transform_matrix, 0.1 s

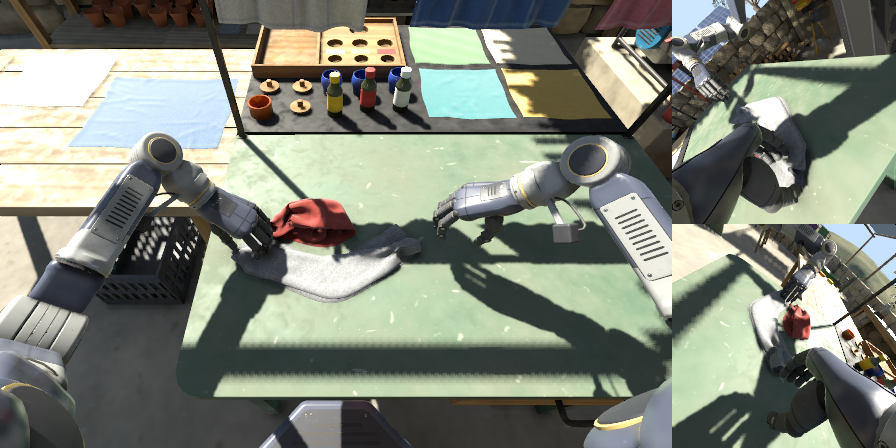R 447 -237 873, 0 0 -100, 26 97 0, 50, tips 15 14 125, 21 79 125, 4 79 125, -12 80 122, -28 82 109. L 453 185 816, -2 -5 -100, 34 94 -6, 43, tips 15 -17 124, 21 -75 125, 4 -76 125, -13 -77 122, -28 -79 109. Base. Head 0 55. Camera 106 0 1401, 57 0 -82, 0 -100 0
right matrix: -0.966 0.258 0.002 0.447 0.258 0.966 0.004 -0.237 -0.001 0.005 -1.000 0.873; gripper: 0.050; thumb: 0.015 0.014 0.125; index: 0.021 0.079 0.125; middle: 0.004 0.079 0.125; ring: -0.012 0.080 0.122; little: -0.028 0.082 0.109
left matrix: -0.940 0.340 -0.023 0.453 0.340 0.939 -0.054 0.185 0.003 -0.058 -0.998 0.816; gripper: 0.043; thumb: 0.015 -0.017 0.124; index: 0.021 -0.075 0.125; middle: 0.004 -0.076 0.125; ring: -0.013 -0.077 0.122; little: -0.028 -0.079 0.109
base: 0.000 0.000 0.000
head: 0.000 0.958

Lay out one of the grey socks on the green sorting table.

left matrix: -0.940 0.339 -0.023 0.453 0.340 0.939 -0.054 0.185 0.004 -0.058 -0.998 0.814; gripper: 0.044; thumb: 0.015 -0.018 0.125; index: 0.021 -0.076 0.126; middle: 0.004 -0.077 0.125; little: -0.027 -0.078 0.109
